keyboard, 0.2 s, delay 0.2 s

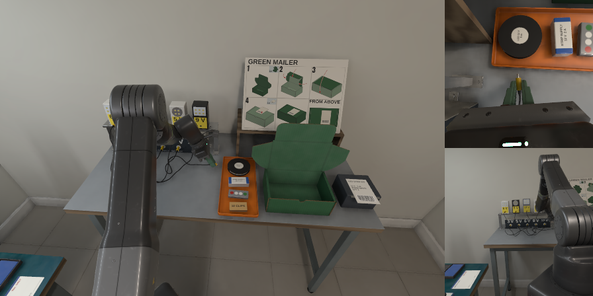R -44 664 715, 42 91 3, 7 0 -100, 11. Base. Head -47 39. Camera 696, 0 63 78, 100 0 0

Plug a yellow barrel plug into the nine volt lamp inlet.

> a5 r19 s6 q12 x11
